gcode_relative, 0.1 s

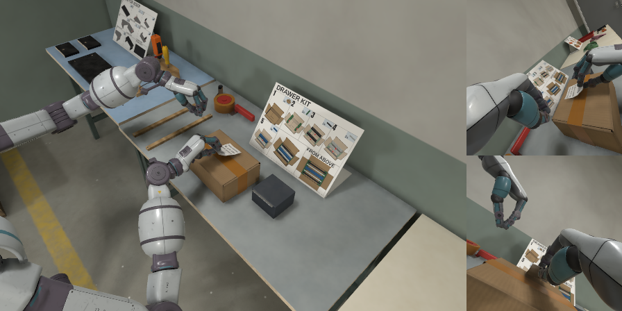R 832 -53 156, 82 1 -58, 58 -1 82, 0, tips 22 49 153, 29 65 155, 5 68 154. L 884 115 208, 25 -27 -93, -59 71 -37, 0, tips 21 -50 153, 30 -65 155, 6 -63 154. Base. Camera 336 -790 1009, 44 55 -71, 78 -63 0

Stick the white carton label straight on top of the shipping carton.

T1 G91 G1 X-1.5 Y0.1 Z-1.9 A0.0 B0.5 C0.0 S0.6
T2 G91 G1 X2.4 Y-16.5 Z-4.6 A1.5 B1.0 C-2.8 S0.0
